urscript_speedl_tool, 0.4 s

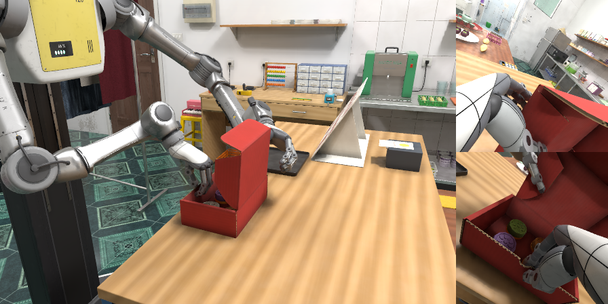R -89 455 904, 0 100 0, 92 0 -39, 0, tips 17 43 134, 23 57 135, 6 57 135, -11 57 131. L 109 367 903, -39 42 -82, -91 -3 42, 67, tips 12 -7 134, 25 -90 136, 6 -90 135, -11 -91 131. Base. Camera 1366, -1 35 94, 100 1 0

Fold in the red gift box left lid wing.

speedl(in_tool([0.000, 0.001, 0.000, 0.00, 0.00, 0.00]), a=5) # right
rq_move(254) # right
set_thumb([-0.002, 0.000, -0.003]) # right
set_index([0.000, 0.000, 0.000]) # right
set_middle([0.000, 0.000, 0.000]) # right
set_ring([0.000, 0.000, 0.000]) # right
speedl(in_tool([0.002, -0.018, 0.005, 0.00, 0.00, 0.00]), a=5) # left
rq_move(104) # left
set_thumb([0.001, -0.006, 0.000]) # left
set_index([0.000, 0.000, 0.000]) # left
set_middle([0.000, 0.000, 0.000]) # left
set_ring([0.000, 0.000, 0.000]) # left
set_base([0.000, 0.000, 0.000])
